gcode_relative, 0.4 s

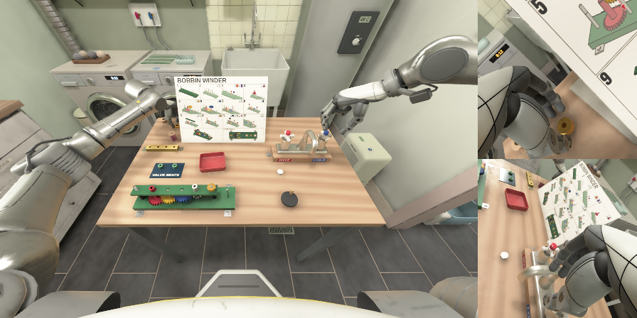R 543 -304 202, 0 1 -100, 57 82 0, 32, tips 15 27 135, 26 75 136, 6 75 135, -11 44 71. L 812 319 30, 0 0 -100, -96 27 0, 34, tips 14 -25 134, 25 -76 135, 7 -76 135, -11 -44 71. Base. Head 0 48. Camera 134 -1 511, 67 0 -75, 0 -100 0

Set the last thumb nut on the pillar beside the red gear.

T1 G91 G1 X0.0 Y0.0 Z0.0 A0.0 B0.0 C0.0 S31.8
T2 G91 G1 X0.2 Y0.5 Z-12.6 A0.0 B0.0 C0.0 S34.5
